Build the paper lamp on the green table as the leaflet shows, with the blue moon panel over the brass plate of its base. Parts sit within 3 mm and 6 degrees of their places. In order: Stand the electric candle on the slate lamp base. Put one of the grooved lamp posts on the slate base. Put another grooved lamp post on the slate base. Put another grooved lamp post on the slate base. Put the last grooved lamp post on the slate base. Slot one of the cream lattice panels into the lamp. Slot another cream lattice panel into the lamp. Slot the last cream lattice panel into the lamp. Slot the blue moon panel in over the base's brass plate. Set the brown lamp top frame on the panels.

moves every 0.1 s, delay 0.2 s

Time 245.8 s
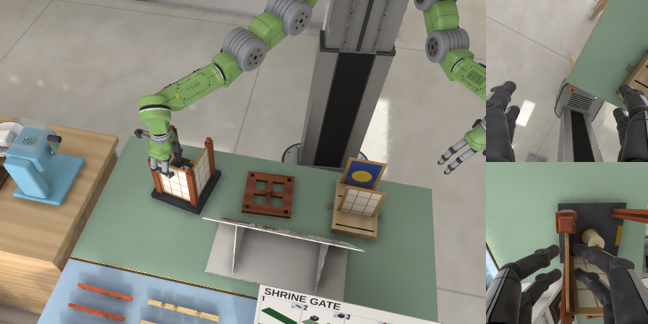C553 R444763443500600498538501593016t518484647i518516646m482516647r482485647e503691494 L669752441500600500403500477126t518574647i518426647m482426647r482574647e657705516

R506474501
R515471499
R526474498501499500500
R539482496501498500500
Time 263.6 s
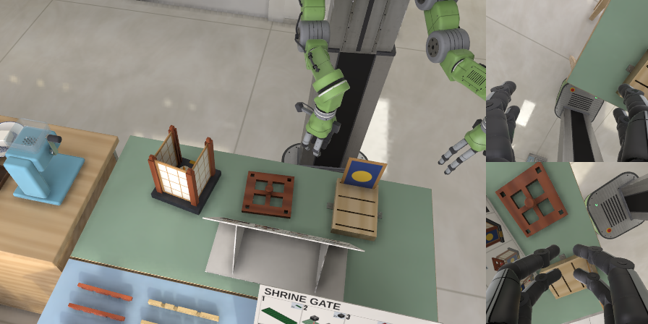C553 R564753455499600500553500585016t518484646i518516646m482516647r482484647e558708529 L669753441500600500403500477126t518574647i518426647m482426647r482574647e657705516

R555506496500484498500
R545507497500487499500
R534507498500490499500
R522506499499493499500
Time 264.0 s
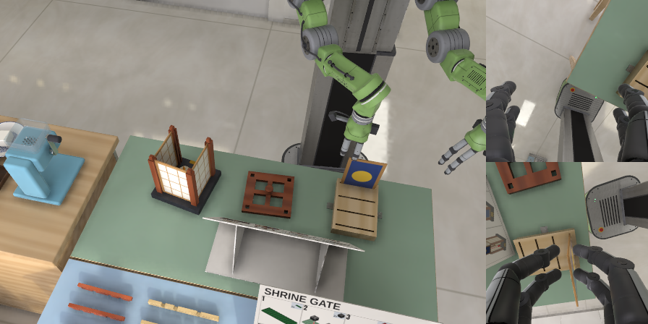C553 R589755453499600501531500595016t518484646i518516646m482516647r482484647e563709522 L669753441500600500403500477126t518574647i518426647m482426647r482574647e657705516

R511504500499496499500
hold
R500500501500499499500
hold
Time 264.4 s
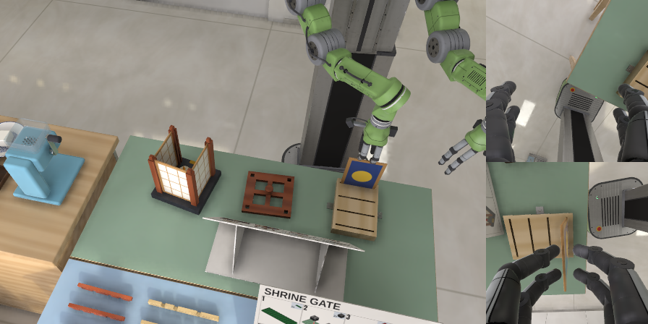C553 R598758452499600500522500597016t518484646i518516646m482516647r482484647e565710520 L669753441500600500403500477126t518574647i518426647m482426647r482574647e657705516

hold
hold
hold
R498500501
hold
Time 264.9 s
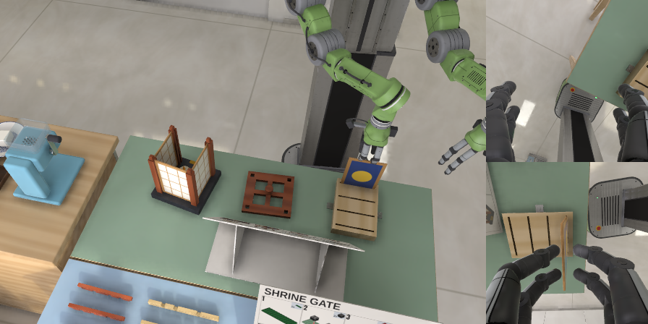C553 R598758452500600501522500598016t518484646i518516646m482516647r482484647e565710520 L669753441500600500403500477126t518574647i518426647m482426647r482574647e657705516

hold
R499500502
hold
hold
R500501500
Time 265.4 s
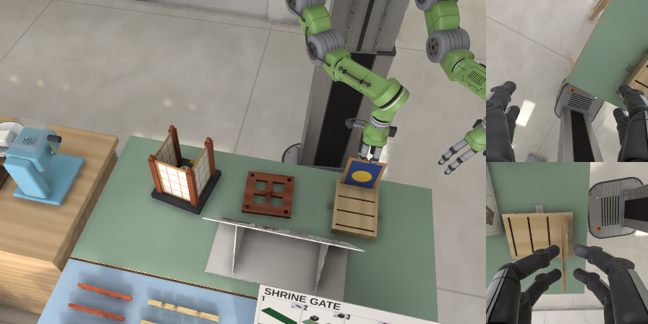C553 R597758452500600501522500598016t518484646i518516646m482516647r482484647e565710521 L669753441500600500403500477126t518574647i518426647m482426647r482574647e657705516

R499502499
R499506498
R499511498499500499500
R499514499
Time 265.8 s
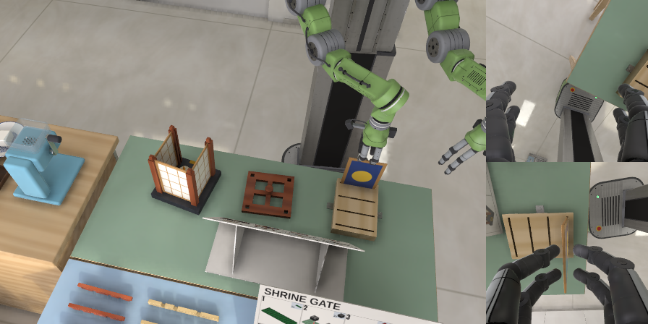C553 R597759452500600501522500598016t518484646i518516646m482516647r482484647e565710520 L669753441500600500403500477126t518574647i518426647m482426647r482574647e657705516

R499514501t500502500i500498500m500497500r500503500
R500511501t500504500i500496500m500495500r500505500
R500507501r500505500
Rt500504500i500496500m500495500r500505500
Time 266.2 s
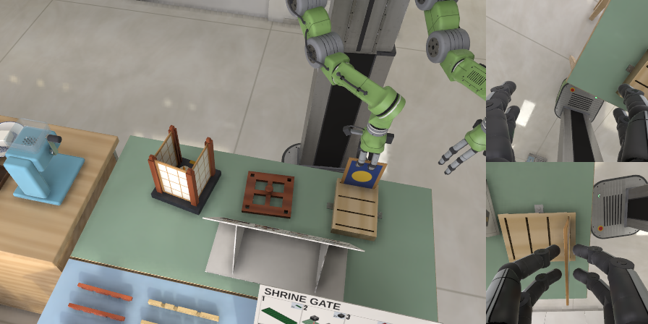C553 R597766451500600500522500598013t518486646i518514646m482514647r482486647e565713520 L669753441500600500403500477126t518574647i518426647m482426647r482574647e657705516

Rt500504500i500496500m500495500r500505500
Rt500504500i500496500m500495500r500505500
Rt500504500i500496500m500495500r500505500
Rt500504500i500496500m500500499r500501499
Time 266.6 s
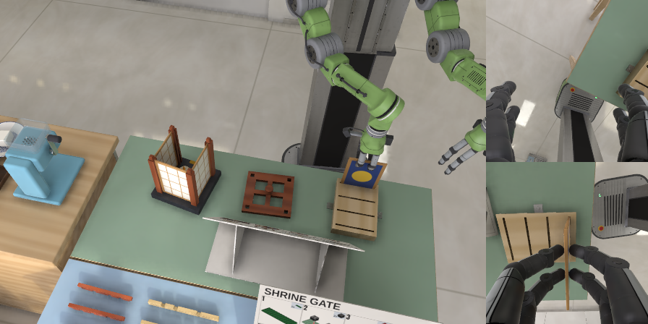C553 R597766451501600500522500598004t518490646i518510646m482510647r482491647e565714521 L669753441500600500403500477126t518574647i518426647m482426647r482574647e657705516

Rt500502499i500496498m500495497r500506497
Rt500506497i500489495m500487494r500513494
Rt500511494i500482490m500479490r500520490
Rt500512494i500481491m500479490r500521490
R500495501i500482491m500480490
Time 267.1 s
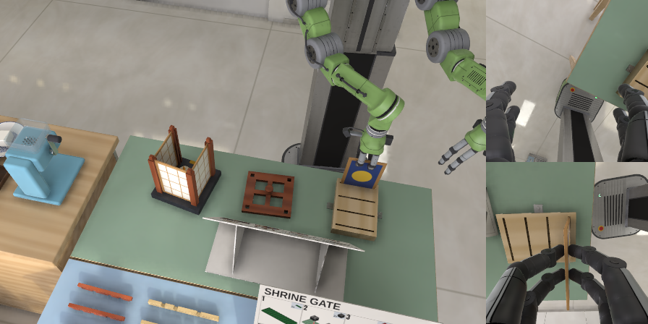C553 R597767451500600500522500598000t518492646i518508646m482508646r482493647e565714521 L669753441500600500403500477126t518574647i518426647m482426647r482574647e657705516

R500490501
R499482501i500483491
R499477501
R499480501
